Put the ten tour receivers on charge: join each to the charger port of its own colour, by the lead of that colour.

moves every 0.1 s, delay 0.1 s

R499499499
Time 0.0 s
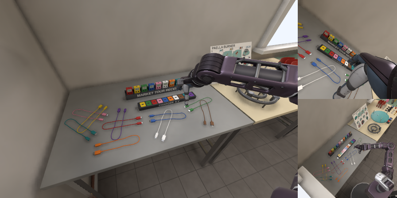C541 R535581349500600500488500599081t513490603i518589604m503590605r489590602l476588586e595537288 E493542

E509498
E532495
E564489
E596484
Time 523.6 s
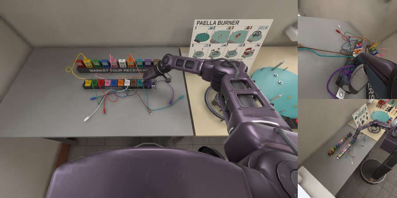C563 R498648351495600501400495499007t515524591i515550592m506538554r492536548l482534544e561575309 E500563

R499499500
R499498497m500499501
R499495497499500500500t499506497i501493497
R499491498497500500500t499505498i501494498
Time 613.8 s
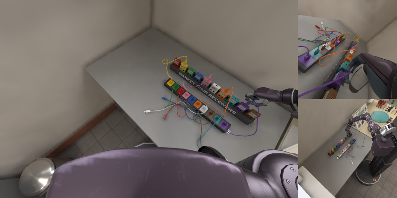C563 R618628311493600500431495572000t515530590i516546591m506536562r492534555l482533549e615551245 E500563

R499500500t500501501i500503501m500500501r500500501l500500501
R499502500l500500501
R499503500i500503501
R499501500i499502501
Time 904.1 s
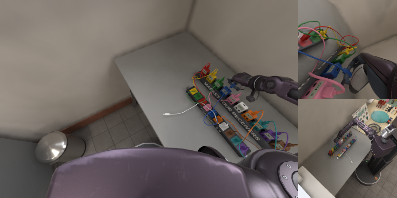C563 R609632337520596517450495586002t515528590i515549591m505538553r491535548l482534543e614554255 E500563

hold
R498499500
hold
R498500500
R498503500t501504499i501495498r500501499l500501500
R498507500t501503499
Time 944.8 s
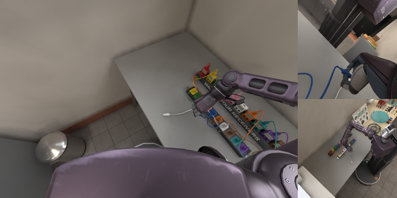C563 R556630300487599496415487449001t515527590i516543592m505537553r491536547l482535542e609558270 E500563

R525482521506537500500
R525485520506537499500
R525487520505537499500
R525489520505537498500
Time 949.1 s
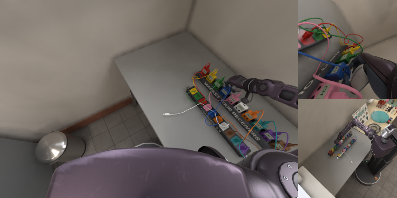C563 R607637338520596517450495586001t514527590i516543592m505537555r492535549l482534544e613556258 E500563

hold
R496501498
hold
hold
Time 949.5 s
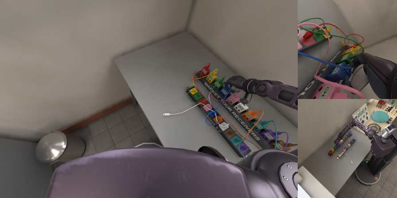C563 R607638338520596517450495586001t514527590i516543592m505537555r492535549l482534545e613556258 E500563

R497500499
hold
hold
R502491502499500503500t500506497i501494496
R505483503496500507500t501508496i502492495m500500499r500500499l500500499
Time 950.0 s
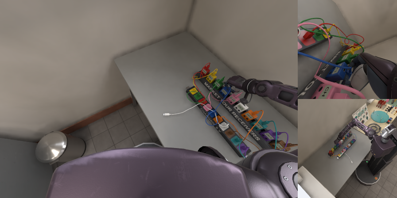C563 R607637338519597516450495586001t514527590i516543592m505537555r492535549l482534545e613556258 E500563

R499478499491500516500t501507497i502493496r500501498
R487480493486500525500m500500498
R476488488483500531500l500501499
R472497487484500530500t501508496i502492495m500501499r500500499
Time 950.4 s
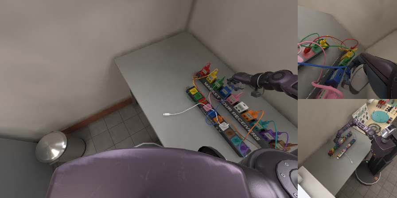C563 R604631336495600503451495587001t514527590i516543592m505537553r492536548l482534544e613556258 E500563

R479507490489500521500
R489514495494500510500
R498513499498500502500
R503507501501500498500
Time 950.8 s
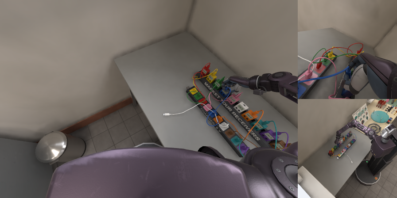C563 R597634332471595490452495588001t513527590i516543592m506538553r492536547l481535543e611559262 E500563

R504499502504500493500
R504496502507500487500
R505495503509500484500
R505495503510500483500
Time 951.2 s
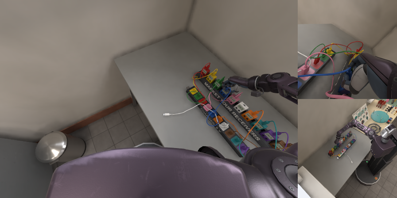C563 R599634333482598496452495587001t514527590i516543592m506538553r492536547l481535543e612559261 E500563

R504497502509500484500
R501498501508500486500
R500499501505500491500
Rt501509496i502491494
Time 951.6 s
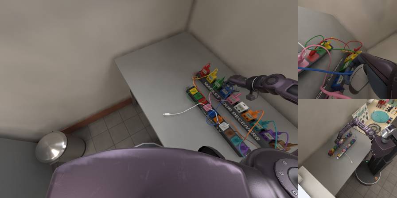C563 R601633334502600507451495587001t515527590i516543592m505538553r492536547l481535543e613556256 E500563

R498498499
R496496499
R497493499499500502500
R499489500498500504500
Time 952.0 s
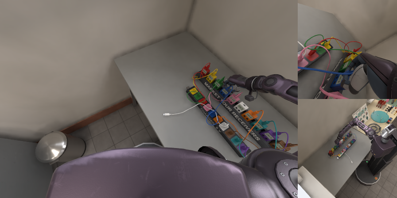C563 R601633334504600508451495587001t515527590i516543592m505538553r492536547l481535543e613555255 E500563

R502486501497500505500
R503486503498500504500
R502490502
R500496501499500501500
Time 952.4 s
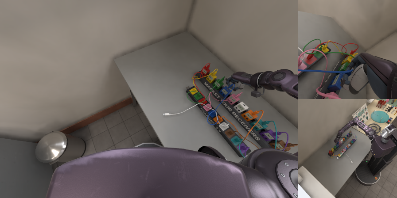C563 R602628335498600505451494587001t515527590i516543592m505538553r492536547l481535543e614554255 E500563

R499498500
hold
hold
hold
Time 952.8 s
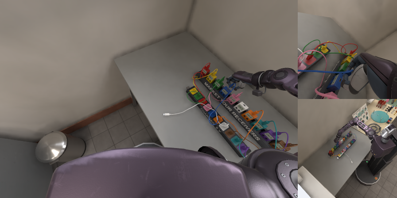C563 R602627335498600505451495587001t515527590i516543592m505538553r492536547l481535543e613554255 E500563

hold
R500500500
hold
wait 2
R500499499500511500500t501513494i503487491
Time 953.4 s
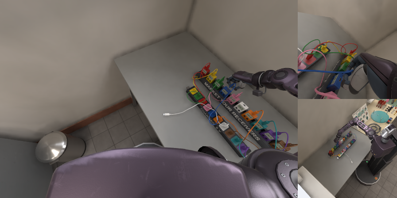C563 R602627335497600505451495587001t515527590i516543592m505538553r492536547l481535543e613554255 E500563

R501498499499521500500t502518491i504484488
R501497499500526501500i504484487
R500497499500526501500t502518490
R499497499500527501500i504483486
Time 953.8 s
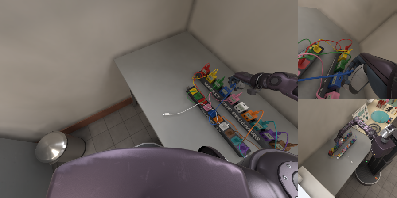C563 R603627335498600505476495597001t515527591i516543592m505538553r492536547l481535543e614553253 E500563

R500497499500529501500
R501498500500531501500
R502498500501534501500
R502498501501537501500
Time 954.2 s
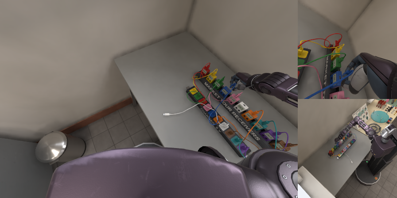C563 R603626334499600505515496599001t515527591i516543592m505538553r492536547l481535543e614553251 E500563

R502499500502538501500e498502513
R501500500501538501500
R501501500501538501500
R501502500501538501500
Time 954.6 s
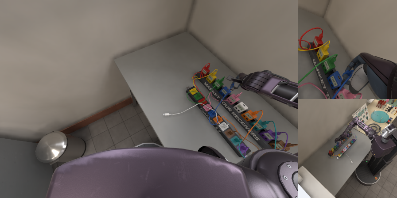C563 R605627334500600507562495579001t515527591i516543592m505538553r492536547l481535543e614554255 E500563

R500503500501531500500
R499504499500522500500
R499503499500511500500
hold
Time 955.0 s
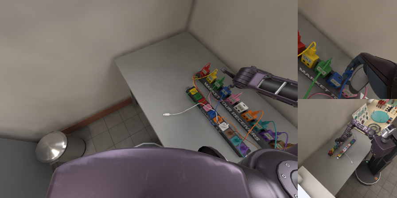C563 R605628334502600507586494550001t515527591i516543592m505538553r492536547l481535543e611557263 E500563

R500500500500501500500
hold
hold
R498501500501501501500
R498503500502503501500
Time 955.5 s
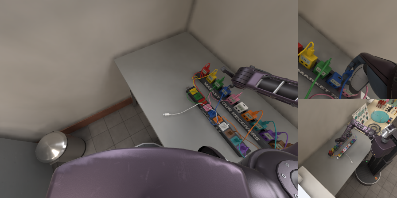C563 R605629334502600507587494548001t515527591i516543592m505538553r492536547l481535543e611557264 E500563

R498504500503504502500
R499504501502504501500
R499505500502503501500
R499505500
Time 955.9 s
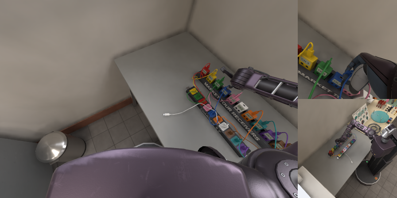C563 R605630335501599510590495544001t515527591i516543592m505538553r492536547l481535543e611558264 E500563

hold
R499502500
R499502499
R499502499
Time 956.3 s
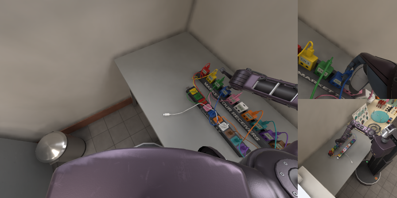C563 R605632335500599511590495543001t515527591i516543592m505538553r492536547l481535543e610559265 E500563

R500501500500498500500
hold
R499501499500501500500
R498501499499505499500
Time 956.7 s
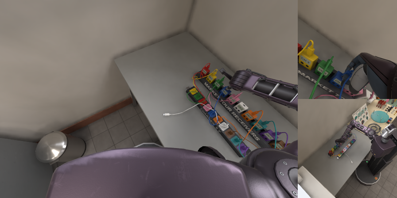C563 R605632335500599511589495544001t515527591i516543592m505538553r492536547l481535543e610559265 E500563

R498501500497503499500
R499501501496499499500
R499502501498496502500
R500502500501496504500
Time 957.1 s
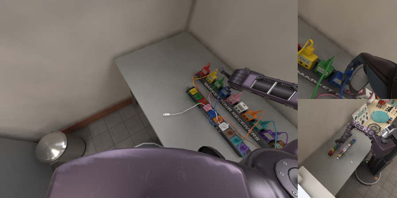C563 R605633335501600508590495543001t515527591i516543592m505538553r492536547l481535543e610559266 E500563

R500502499504499503500
R499502498506502500500
R498503499504504496500e499501503
R497503499501504493500
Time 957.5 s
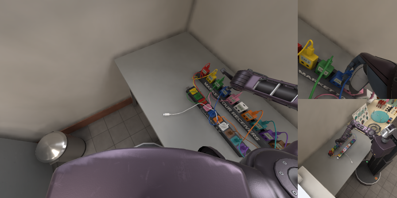C563 R605633335499599514590495543001t515527591i516543592m505538553r492536547l481535543e611559265 E500563

R497503501497502495500
R498503501496498499500
R500503501497498502500
R500503499500499503500
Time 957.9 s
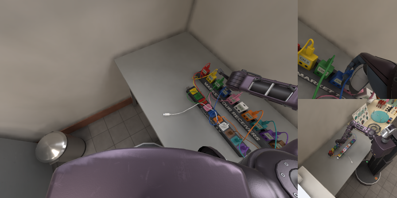C563 R605633335504599511590491542001t514527590i516543592m505538553r492536547l481535543e610559267 E500563

hold
hold
hold
Rt503523485i505479480
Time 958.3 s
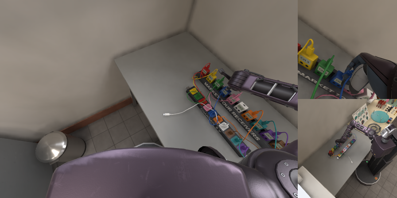C563 R605633335501599512590494542001t514527590i516543592m505538553r492536547l481535543e610559266 E500563

Rt504525484i506478479
R498504500500498500500
R498504500500497500500
R499505499499500500500
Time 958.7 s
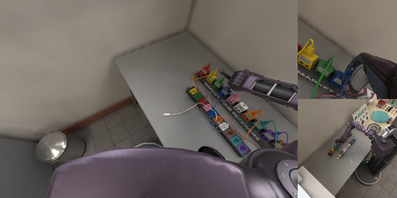C563 R605633335501599512590494543001t514527590i516543592m505538553r492536547l481535543e610559266 E500563

R499505499499504500500
R499506499499502500500
R499507500500498500500
hold
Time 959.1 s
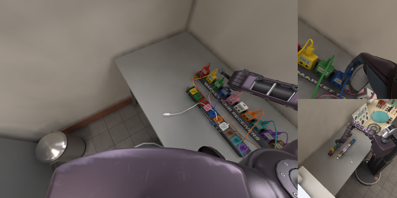C563 R605633335502599512591494542001t514527590i516543592m505538553r492536547l481535543e610559266 E500563

R499507500499500500500
R499508500
hold
hold
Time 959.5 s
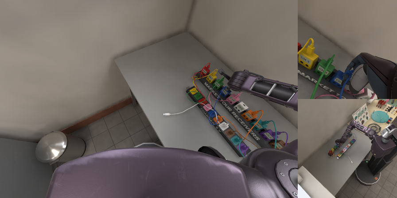C563 R605633335501599512590494543001t514527590i516543592m505538553r492536547l481535543e610559267 E500563

R499508500499499500500t505527481i507476476
R499509500i507476475
R499509500500500500500
R499510500500502500500
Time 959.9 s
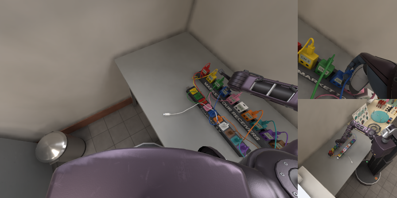C563 R605634335501599512590493543001t514528590i516544592m505538553r492536547l481535543e611560267 E500563

R499510500
R499509500499500500500
hold
R499505500499499500500
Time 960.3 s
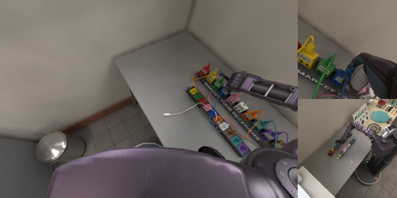C563 R605635335501599512591494542000t514528590i516544592m505538553r492536547l481535543e610560267 E500563

R499505500
hold
hold
hold
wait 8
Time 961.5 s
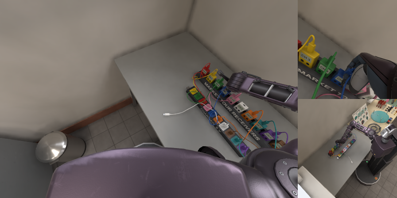C563 R605636335501599512590494543000t515528590i516544592m505538553r492536547l481535543e610560267 E500563

hold
hold
hold
hold
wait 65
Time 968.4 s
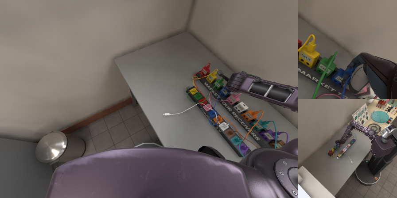C563 R605636335501599512590494543000t515528590i516544592m505538553r492536547l481535543e610560267 E500563

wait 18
R499501500t504525482i507476477
R499500500t503523485i506477480
R499498500t503522486i505478481
R499497500t503521487i505479483
R499497500
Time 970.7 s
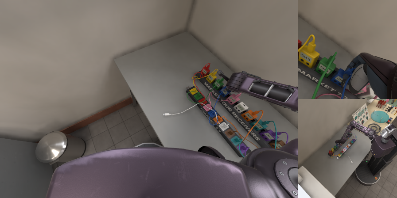C563 R605636335501599511590494543000t515528591i516544593m505538553r492536547l481535543e610560266 E500563

R499497499t503520488i505480483
R499497499
Ri504481484
Rt502519488
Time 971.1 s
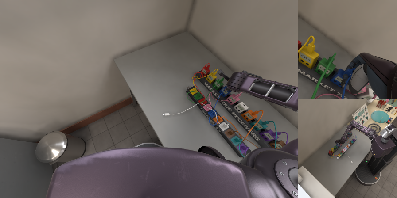C563 R605635335501599511590494543001t515528591i516543593m505538553r492536547l481535543e610560266 E500563

hold
hold
R499500500t502517490i504484486m500499501
R499501500t501508495i501495493m500499504r500500501l501498502
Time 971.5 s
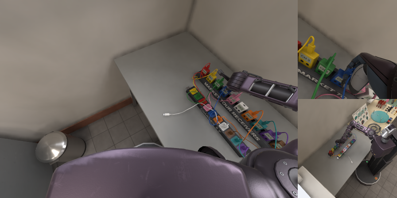C563 R605635335501599511590494543000t515528591i516543593m505538553r492536547l481535543e610560266 E500563

Rt500497499i499509498m500499507r500498506l501498505
R499501499t499493500i498514499m500498506r500498507l501498506
Rt499491501i498515500m500500507
Ri499509501m500499503r500500503l500500503
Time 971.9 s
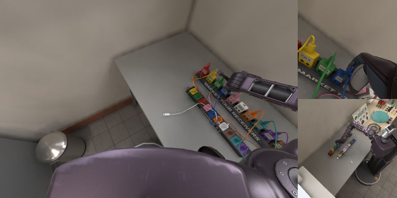C563 R605635335501599511590494543008t514524590i515554591m506536559r492534553l482533548e610560266 E500563

Rt500498500i500502500m500501502r500500502
R499499500
R499497500
R499495500
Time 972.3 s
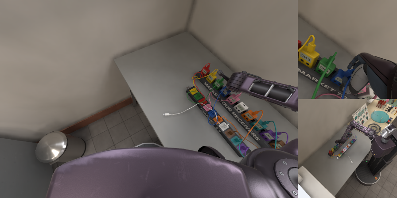C563 R605635335501599511590494543015t514520590i514558591m506537562r492534555l482533550e610560266 E500563

R499491500
R499487499
R498476499500499500500
R497466498500497500500
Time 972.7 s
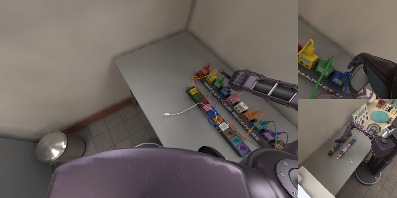C563 R605631334501599511590494543014t514520590i514558591m506537562r492534556l482533550e610559265 E500563

R497467497498487499500
R497473496497476498500
R496480495496469497500
R496482495497468497500t501501500
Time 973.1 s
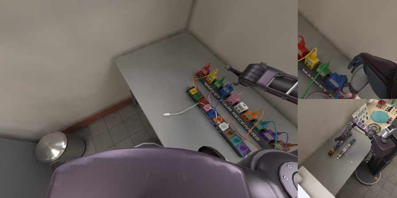C563 R604620333501600509579494562015t514520591i514558591m506537562r492534556l482533550e613554259 E500563

R495482495497468497500
R494481495497470497500
R496487496498480498500
R498494498500492499500
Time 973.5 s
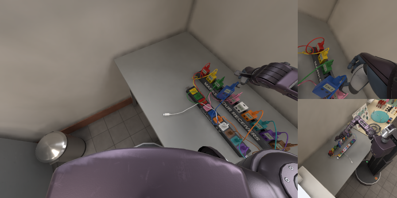C563 R602613331502600505547495588015t515520591i514558591m506537562r492534556l482533550e615551249 E500563

hold
Rt500501499
hold
Rt499501499
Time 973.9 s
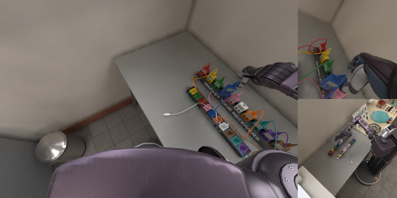C563 R602612331502600506544494590014t515521591i514558591m506537562r492534556l482533550e615550247 E500563

hold
hold
hold
hold
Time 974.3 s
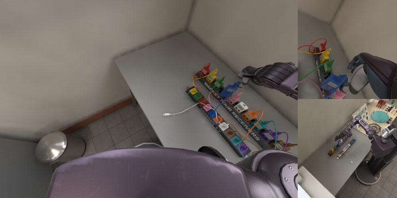C563 R602612331502600505544494590014t514521590i514558591m506537562r492534556l482533550e615550247 E500563

hold
hold
hold
R499499500500501500500
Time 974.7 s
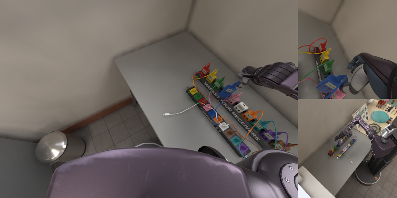C563 R602612331502600505544494590014t514521590i514558591m506537562r492534556l482533550e615550247 E500563

R499500500500502500500t501500500
R500500501500505500500
R501500501500507500500
R503500502499509500500
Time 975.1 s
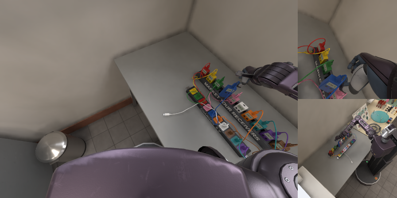C563 R602613331502600505548494588014t514521590i514558591m506537562r492534556l482533550e615550248 E500563

R503501502499511500500
R503501502500513500500
R504501502500514500500
R504501502500515500500t499500500
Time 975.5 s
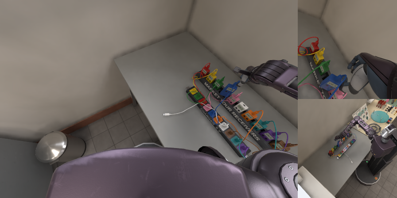C563 R604613332503600504561495579014t515521590i514558591m506537562r492534556l482533550e614551251 E500563

R504501502500516500500
R504500502500516499500
R504500502500515499500e498500513
R504501502500515500500
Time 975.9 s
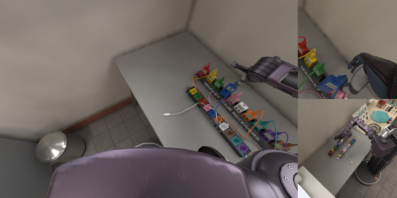C563 R606614333504600504576495564014t514521591i514558591m506537562r492534556l482533550e614552255 E500563

R503501502500515500500
R502501501500514500500
R502501501500512500500
R501501501500510500500e498496510
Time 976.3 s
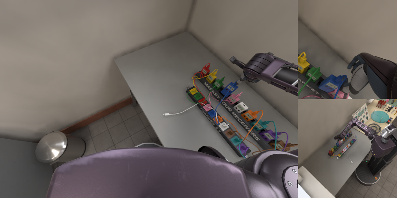C563 R608615333505600503587494548014t514521591i514558591m506537562r492534556l482533550e612553260 E500563

R501500501500509500500t501500500e498489511
R502499500500506500500
R501499500500504500500
hold
